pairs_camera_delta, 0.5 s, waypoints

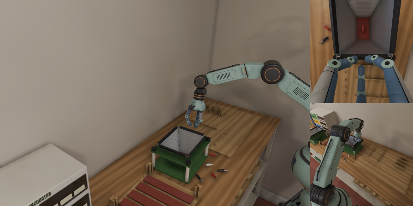R 224 121 1422, -14 96 25, -46 -28 84, 21, tips 0 -18 147, 16 9 146, -16 9 147. Base. Camera 1739, 2 -90 -44

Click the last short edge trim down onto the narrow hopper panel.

position x=-5 y=-9 z=+4 rotation rx=+1.0 ry=+0.2 rz=-0.3 grip=-7 thumb thumb_x=+0 thumb_y=+5 thumb_z=+0 index index_x=-4 index_y=-2 index_z=+0 middle middle_x=+5 middle_y=-3 middle_z=+0
